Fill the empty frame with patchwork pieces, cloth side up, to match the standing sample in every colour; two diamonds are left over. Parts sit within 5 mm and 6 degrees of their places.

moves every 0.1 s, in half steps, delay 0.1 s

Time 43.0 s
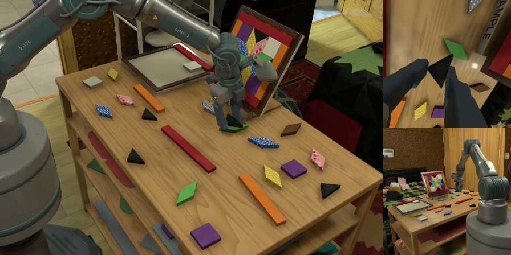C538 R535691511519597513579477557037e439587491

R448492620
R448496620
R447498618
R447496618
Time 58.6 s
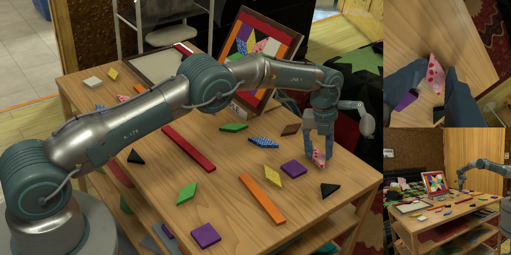C538 R603706483522597493592477467038e508618444

R418442473500482500500
R395460464500476500500
R381480461498474501500
R375496457498472501500
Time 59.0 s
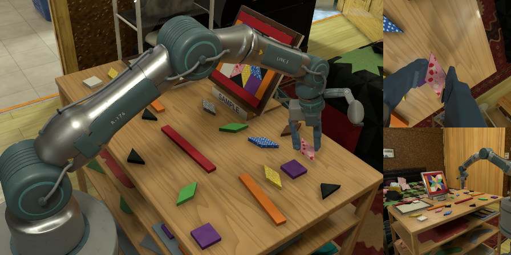C538 R588695479524597496595476479038e497593439

R374504459498472501500
R374506459498472501500
R375508460498472501500
R384508461498474501500
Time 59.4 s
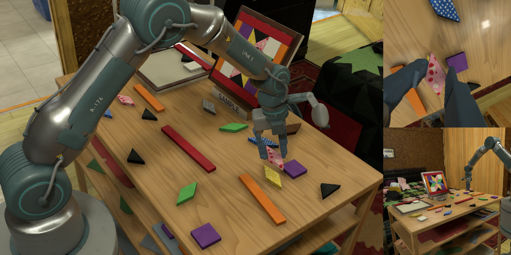C538 R562695470525597500597475499038e481574432

R399508466498478501500
R429506477500484503500
R461502489500492503500
R485500495
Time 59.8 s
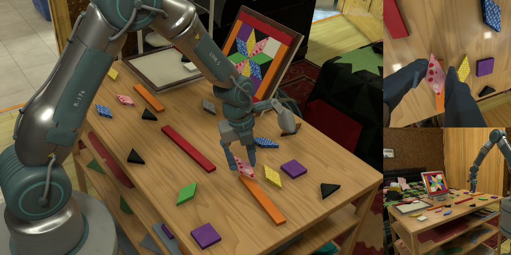C538 R542697463525597504595474515038e470565427

R496500498500498500500
R499498498
R499496498500500500500
hold
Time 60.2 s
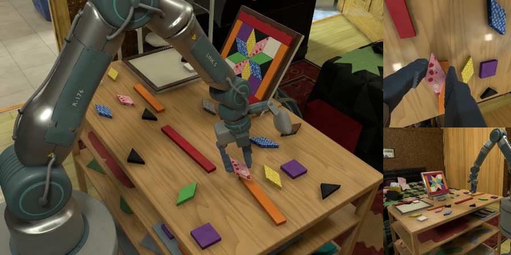C538 R540697463525597504595475517038e470564427

hold
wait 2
R500498500
hold
hold
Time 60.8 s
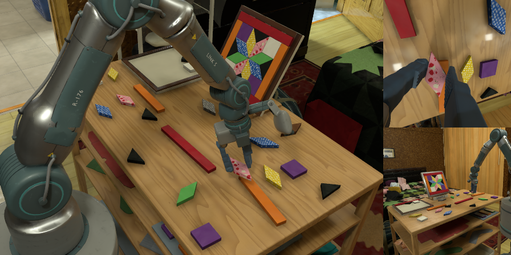C538 R540697463524597504595475516038e470564426

hold
B500501500
B502507500
B504515500
B506523500
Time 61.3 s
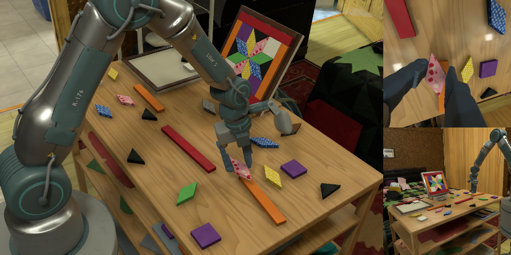C538 R540697463524597504596475516038e469564427

B507530500
B509537500
B511544501
B513550501
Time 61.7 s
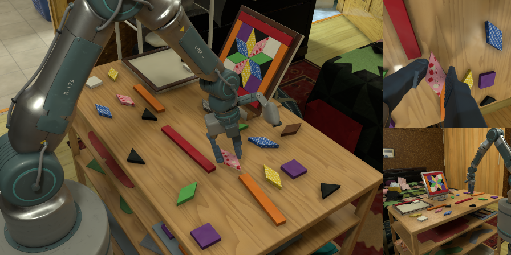C538 R531697476524597504595475516038e459564442

B514556501
B515560501
B516564501
B517568500
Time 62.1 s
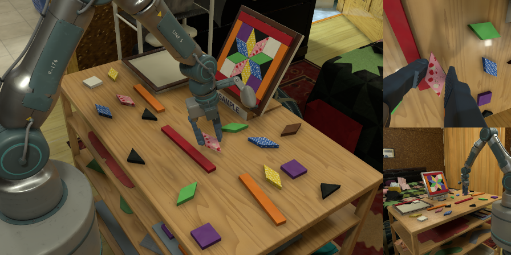C538 R519697494524597504595475517038e449564457

B518570500
B518571501
B518571501
B517571501
